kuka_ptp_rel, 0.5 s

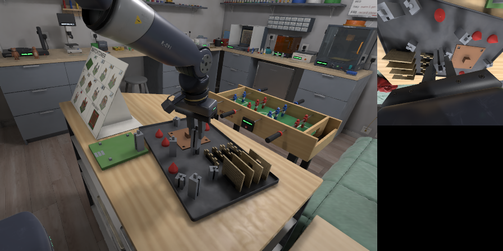R joints -10 37 78 2 53 -9, 584 98 118, 20 6 -98, -30 95 0, 23. Torso joints 444. Base. Camera 238 -267 429, 56 66 -50, 78 -62 6

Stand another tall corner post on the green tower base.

PTP_REL {A1 -7.10, A2 -3.72, A3 0.27, A4 2.97, A5 4.36, A6 -13.76}
GRIP(14.4)
